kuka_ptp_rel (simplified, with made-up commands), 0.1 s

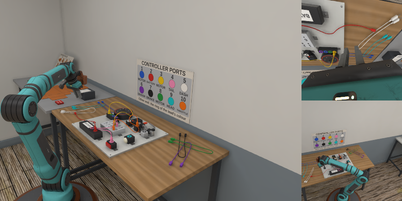R joints -38 -27 115 -10 74 29, 385 208 192, 34 6 -94, -18 98 0, 19. Base. Camera -463 -1189 725, 72 61 -33, 66 -75 3

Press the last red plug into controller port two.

PTP_REL {A1 1.40, A2 -0.58, A3 2.18, A4 4.64, A5 -5.30, A6 -9.78}
